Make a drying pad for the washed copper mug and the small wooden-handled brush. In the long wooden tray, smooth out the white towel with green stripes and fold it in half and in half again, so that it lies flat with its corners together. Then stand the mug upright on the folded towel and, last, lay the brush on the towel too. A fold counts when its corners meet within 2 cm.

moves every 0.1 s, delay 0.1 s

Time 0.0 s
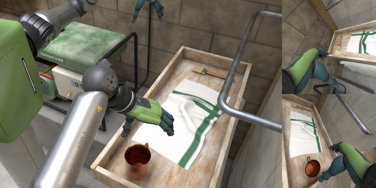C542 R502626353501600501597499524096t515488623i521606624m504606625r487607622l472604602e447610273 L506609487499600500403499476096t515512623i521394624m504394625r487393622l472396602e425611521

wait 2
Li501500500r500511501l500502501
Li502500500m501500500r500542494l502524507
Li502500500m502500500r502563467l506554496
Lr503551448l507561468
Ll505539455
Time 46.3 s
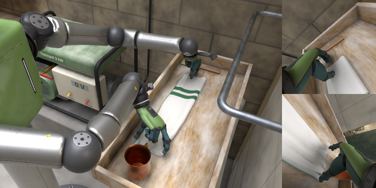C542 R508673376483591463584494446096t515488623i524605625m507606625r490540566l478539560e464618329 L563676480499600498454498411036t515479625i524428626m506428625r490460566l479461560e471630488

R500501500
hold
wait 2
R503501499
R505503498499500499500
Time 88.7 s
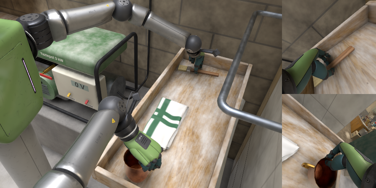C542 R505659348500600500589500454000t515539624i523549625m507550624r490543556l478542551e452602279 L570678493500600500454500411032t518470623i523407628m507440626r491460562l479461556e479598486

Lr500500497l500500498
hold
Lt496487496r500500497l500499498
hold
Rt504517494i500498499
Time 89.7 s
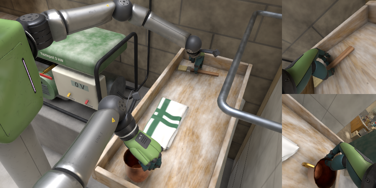C542 R505657348500600500589500454000t516539625i524549625m507550624r490543556l478542551e452600279 L570678493500600501454501411032t517470623i524407628m506440626r490459556l478458551e479598486

R506468509501502502500 L500498500
R511470518501504502500t504518494m498493496e512483520 L500498500501500499500
R517482528501506502500t504520492i499497498m498492495e518489532
R521492535501507501500t504522491i498496498m499491495e520496541
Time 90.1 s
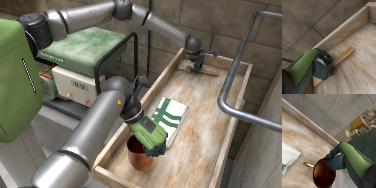C542 R510646355497600502586504449000t516539625i524549625m505550624r490543556l478542551e457595287 L570677493502600503454503411031t516471623i524409628m506440626r490458556l478458551e479598487

R522498539501507501500t504522491i498495498m500492496e520500545
R521499538501508501500e517500546
R521499538501508500500m499491495
R522500537500507500500
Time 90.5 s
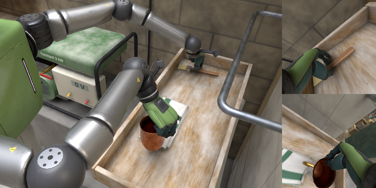C542 R519645372495600504580506440000t516539625i523550625m506550624r490543556l478542551e464595307 L570677493502600503454503411031t516471623i524409628m506440626r490458556l478458551e479598487

R521505536500507500500
R517513530501506500500
R510523518501504500500
R504527507e500512511 Lm500514493
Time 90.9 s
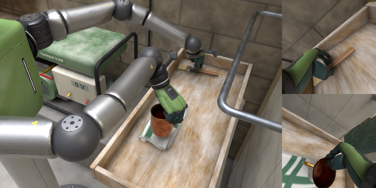C542 R526651385494600505574507433000t516539625i523550625m505550624r490543556l478542551e466599325 L570677493502600503454503411031t516471623i524409628m506440626r490458556l478458551e479598487

R501524502
R500515500
R500507499
hold
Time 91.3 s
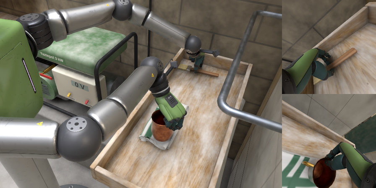C542 R526658385495600505574507433000t516539625i523550625m505550624r490543556l478542551e466602326 L570677493502600503454503411032t516471623i524409628m508440626r490458556l478458551e479598487

hold
Li498496499
Li498506501
Li500509501
hold
Li500509501
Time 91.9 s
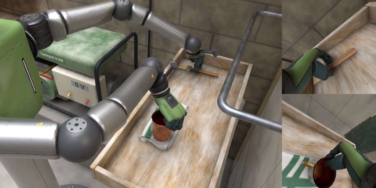C542 R526658385495600505574507433000t516539625i523550625m505549624r490543556l478542551e466602325 L570677493502600503454503411029t516471623i523415629m508440626r490458556l478458551e479598487

Li499509500
Li499509500
Li499509500
Li499509499
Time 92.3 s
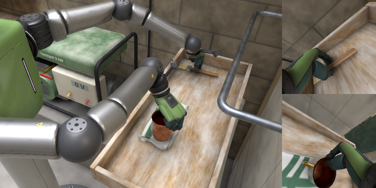C542 R526658385495600505574507433000t516539625i523550625m505549624r490543556l478542551e466602325 L570677493502600503454503411024t515472623i522425629m508440626r490458556l478458551e479598487

hold
hold
Rt501511496i500498499m500496498 L500497499
Rt500501500i500501500m500499500 L500492499
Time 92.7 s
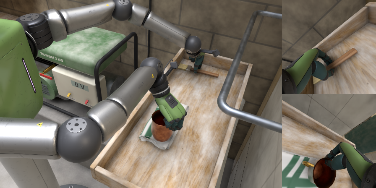C542 R526658385495600505574507433000t516539625i523550625m505549624r490543556l478542551e466602325 L570677493502600503454503411020t515472623i522433628m508440626r490458556l478458551e479598487

Rt500499500m500501500 L501486499
Rt500499500i500502501m500502500 L502481497
Rt500499500i501506502m500503500 L501475490500504500500e497486503
R500497500t501499499i500505501m500503500 L499472484499508501500
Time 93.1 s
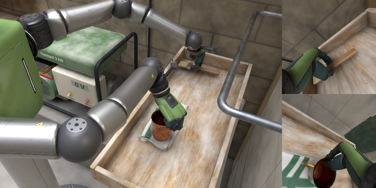C542 R526658385495600505574507433000t515536625i523550626m506551624r490543556l478542551e466602325 L570671492502600503454503411020t515472623i522433628m508440626r490458556l478458551e478594488

R500482500t500493499i500514501m500509501r500499504l500499503 L495479484499513501500
R498466499t500488500i499510499m500514501 L491490487500516500500
R490461494t500491500i500512499r500498507l501498506 L490495488500518500500
R481464487499498499500t500496500m501508500l500499503e498479477 L490495487500519500500
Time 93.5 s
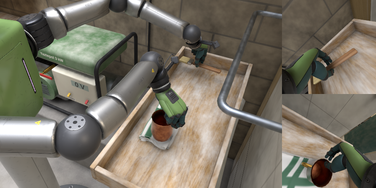C542 R525648385495600505574507433019t515528625i523562626m506562625r490542559l478541553e466597323 L568663485502600502437503423020t515472623i522433628m508440626r490458556l478458551e473591494

R473474480499496499500r500501503l501498503e496482466 L490495487500518500500
R467483476499494499500r500500502l501499503e493480460 L489495488500518500500
R465489473499492499500r500500502e490479458 L490496488500518500500
R464491472499492499500r500499502e488484459 L490496488500518500500
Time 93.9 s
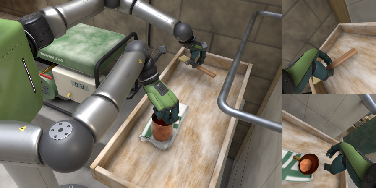C542 R513638375497600503579504438026t515526624i523567626m507567625r490541564l479539558e463588307 L564661479502600502418502443020t515472623i522433628m508440626r490458556l478458551e466590501

R463493472499492499500l500500501e486488460 L490495487500518500500
R464493473499492499500e483480464 L490495488499518500500
R467493475498493500500e483479468 L490496488499518500500
R470494477498494500500e484487472 L489498488500519500500
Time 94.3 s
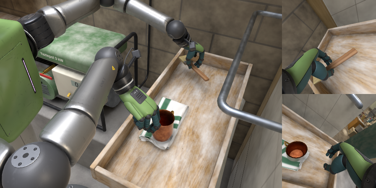C542 R498635363500600501586501448026t515526624i523567626m507568625r490540566l479539559e456580290 L559659474502600501405502467020t515472623i522433628m508440626r490458556l478458551e460591506

R477496483499495500500e487495478 L489500487500518500500
R484497488500496500500 L489502487500518500500
R492498494 L489503486500518500500
L489503487500518500500
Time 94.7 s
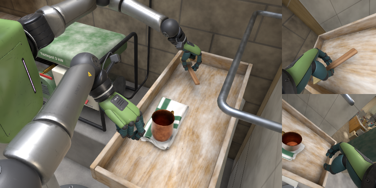C542 R489633356501600500589499454026t515526624i523567626m507568625r490540566l479539559e452579283 L554660468502600500400502495020t515472623i522433628m508440626r490458556l478458551e456592509

R500500500 L489503487500518500500
L489504487500518500500
L488504486499518500500
L488504486499518500500e496499502
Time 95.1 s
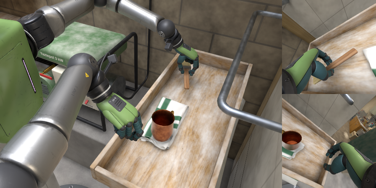C542 R489633356500600500589500454026t515526624i523567626m507568625r490540566l479539559e452579283 L550661462502600500402502522020t515472623i522433628m508440626r490458556l478458551e453593510

L489503487500518500500
L489503487500518500500
L489503488500517500500
L491503489500515500500
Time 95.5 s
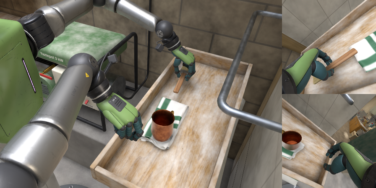C542 R489633356500600500589500454026t515526624i523567626m507568625r490540566l479539559e452579283 L545663456502600499412502547020t515472623i522433628m508440626r490458556l478458551e452593511

L493503491500511500500
L495502494500508500500
L497500497
L499500499500501500500
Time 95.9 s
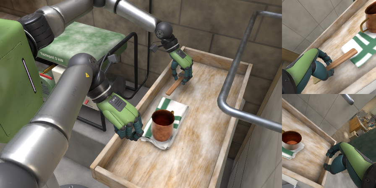C542 R489633356500600500589500454026t515526624i523567626m507568625r490540566l479539559e452579283 L542664453502600499420502560020t515472623i522433628m508440626r490458556l478458551e453594511

hold
hold
L494501491
L487502480
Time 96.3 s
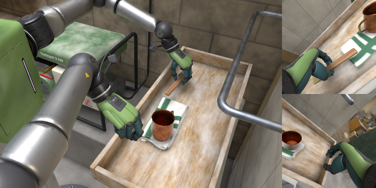C542 R489633356500600500589500454026t515526624i523567626m507568625r490540566l479539559e452579283 L541664451502600499420502560020t515472623i522433628m508440626r490458556l478458551e453594511

L481503469
L478504462500501500500e506496496
L476504459e509495494
L475504458e511496492
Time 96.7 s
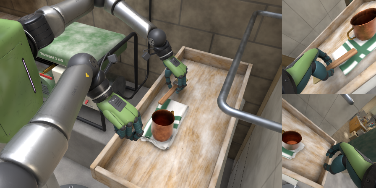C542 R489633356500600500589500454026t515526624i523567626m507568625r490540566l479539559e452579283 L532665436502600499421502561020t515472623i522433628m508440626r490458556l478458551e455593509

L474505459
L476508461
L481515467
L487522475
